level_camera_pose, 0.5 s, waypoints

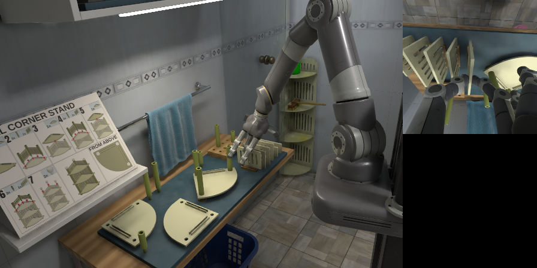R 148 675 1277, -27 94 21, -62 0 -79, 0, tips 0 -12 175, 30 108 169, 0 11 177, -30 108 169. Base. Camera 802, -4 42 91, 100 9 0
R537669569473594521438500421000t500500500i500500500m500500500r500500500 B500500500

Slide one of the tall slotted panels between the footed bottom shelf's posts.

R537667570t500518491i500488506m500473485r500490506
